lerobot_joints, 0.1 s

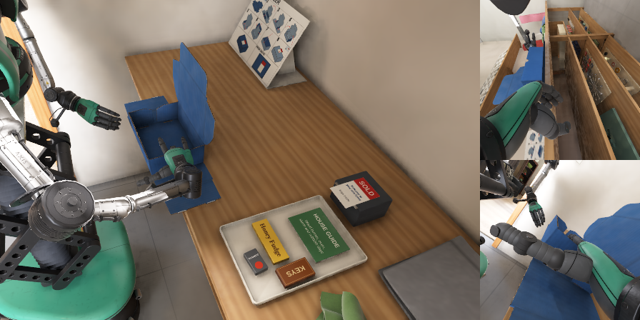R joints 31 48 -53 79 129 -59 -104, 417 -137 760, 4 48 -88, -1 88 48, 86, tips 123 11 37, 26 143 98, -3 82 127, -12 70 121, -41 123 86. L joints 24 72 -97 107 -104 -45 91, 290 228 705, 83 2 -56, -15 97 -19, 44, tips 15 -17 124, 21 -76 125, 4 -76 125, -13 -77 122, -28 -79 109. Torso joints 279. Base. Camera 253 -933 1573, 32 65 -69, 91 -40 5
{"right_j1.pos": 31.4, "right_j2.pos": 48.3, "right_j3.pos": -52.9, "right_j4.pos": 79.2, "right_j5.pos": 129.1, "right_j6.pos": -58.6, "right_j7.pos": -104.3, "right_grip.pos": 90, "right_thumb_x.pos": 123.4, "right_thumb_y.pos": 11.1, "right_thumb_z.pos": 36.8, "right_index_x.pos": 26.1, "right_index_y.pos": 142.8, "right_index_z.pos": 97.6, "right_middle_x.pos": -2.7, "right_middle_y.pos": 81.8, "right_middle_z.pos": 126.6, "right_ring_x.pos": -11.8, "right_ring_y.pos": 70.2, "right_ring_z.pos": 120.5, "right_little_x.pos": -40.7, "right_little_y.pos": 122.5, "right_little_z.pos": 85.6, "left_j1.pos": 24.2, "left_j2.pos": 72.5, "left_j3.pos": -97.3, "left_j4.pos": 107.1, "left_j5.pos": -104.2, "left_j6.pos": -44.9, "left_j7.pos": 90.8, "left_grip.pos": 46, "left_thumb_x.pos": 14.9, "left_thumb_y.pos": -17.3, "left_thumb_z.pos": 124.3, "left_index_x.pos": 20.8, "left_index_y.pos": -76.3, "left_index_z.pos": 125.2, "left_middle_x.pos": 3.5, "left_middle_y.pos": -75.8, "left_middle_z.pos": 124.8, "left_ring_x.pos": -12.9, "left_ring_y.pos": -76.6, "left_ring_z.pos": 121.5, "left_little_x.pos": -27.8, "left_little_y.pos": -78.8, "left_little_z.pos": 109.2, "t1.pos": 278.7, "forward.pos": 0.0, "left.pos": 0.0, "turn_left.pos": 0.0}

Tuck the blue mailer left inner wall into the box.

{"right_j1.pos": 31.8, "right_j2.pos": 47.1, "right_j3.pos": -54.2, "right_j4.pos": 77.3, "right_j5.pos": 127.3, "right_j6.pos": -57.6, "right_j7.pos": -103.5, "right_grip.pos": 74, "right_thumb_x.pos": 123.3, "right_thumb_y.pos": 10.7, "right_thumb_z.pos": 37.6, "right_index_x.pos": 26.2, "right_index_y.pos": 142.6, "right_index_z.pos": 97.9, "right_middle_x.pos": -3.4, "right_middle_y.pos": 72.1, "right_middle_z.pos": 127.2, "right_ring_x.pos": -11.3, "right_ring_y.pos": 69.1, "right_ring_z.pos": 120.0, "right_little_x.pos": -40.6, "right_little_y.pos": 122.3, "right_little_z.pos": 85.9, "left_j1.pos": 26.9, "left_j2.pos": 67.8, "left_j3.pos": -97.3, "left_j4.pos": 100.3, "left_j5.pos": -104.7, "left_j6.pos": -44.8, "left_j7.pos": 93.8, "left_grip.pos": 46, "left_thumb_x.pos": 14.9, "left_thumb_y.pos": -17.0, "left_thumb_z.pos": 124.3, "left_index_x.pos": 20.8, "left_index_y.pos": -76.4, "left_index_z.pos": 125.2, "left_middle_x.pos": 3.6, "left_middle_y.pos": -75.9, "left_middle_z.pos": 124.7, "left_ring_x.pos": -12.9, "left_ring_y.pos": -76.7, "left_ring_z.pos": 121.5, "left_little_x.pos": -27.8, "left_little_y.pos": -79.0, "left_little_z.pos": 109.1, "t1.pos": 277.8, "forward.pos": -0.2, "left.pos": 0.0, "turn_left.pos": 0.0}
